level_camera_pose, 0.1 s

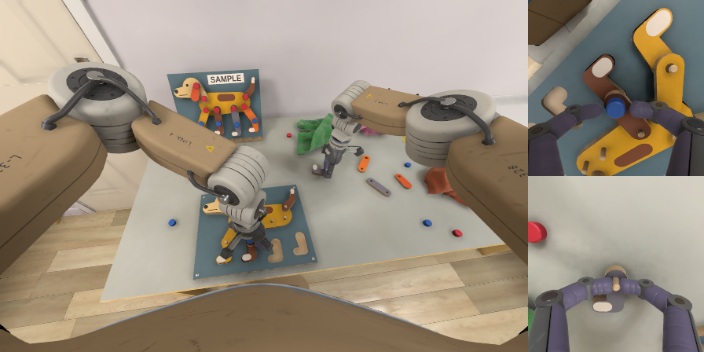R 237 541 418, 0 100 0, -20 0 -98, 3, tips 0 -10 129, 0 9 130. L -38 521 153, 0 100 0, -86 0 52, 31, tips 0 24 130, 0 -24 131. Base. Head 0 53. Camera 554, 0 81 59, 100 0 0
R559635354500600500480500402003t500500500i500500500 L490630288500600500414500552031t500500500i500500500 B500500500 E500500

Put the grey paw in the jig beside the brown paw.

R559635354500600500480500402000t500513492i500481487 Li500500499 E501500
